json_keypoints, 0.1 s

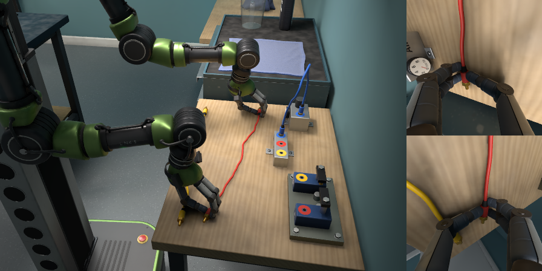R 449 -223 5, 40 -24 -88, 86 -22 45, 6, tips 0 7 138, 12 29 148, -12 30 148. L 606 229 5, 44 -2 -90, -85 30 -43, 6, tips 0 -6 137, 12 -29 148, -12 -28 148. Base. Camera 491 -807 688, -5 79 -61, 100 6 -1
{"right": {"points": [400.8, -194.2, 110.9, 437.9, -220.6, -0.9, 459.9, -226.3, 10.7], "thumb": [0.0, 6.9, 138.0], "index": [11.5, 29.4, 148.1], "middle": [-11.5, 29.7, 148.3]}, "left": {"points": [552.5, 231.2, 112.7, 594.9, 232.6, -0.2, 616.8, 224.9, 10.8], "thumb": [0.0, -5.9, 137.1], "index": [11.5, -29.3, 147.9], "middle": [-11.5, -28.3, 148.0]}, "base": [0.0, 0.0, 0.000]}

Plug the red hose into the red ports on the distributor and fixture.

{"right": {"points": [395.1, -200.9, 119.8, 441.4, -220.2, 10.3, 458.0, -225.5, 20.1], "thumb": [0.0, 23.9, 125.0], "index": [11.5, -4.6, 134.1], "middle": [-11.5, -5.3, 134.4]}, "left": {"points": [544.1, 236.3, 114.6, 598.9, 229.6, 7.6, 615.1, 224.6, 18.1], "thumb": [0.0, -21.9, 126.1], "index": [11.5, 3.7, 134.9], "middle": [-11.5, 5.7, 134.0]}, "base": [-0.1, 0.0, 0.000]}
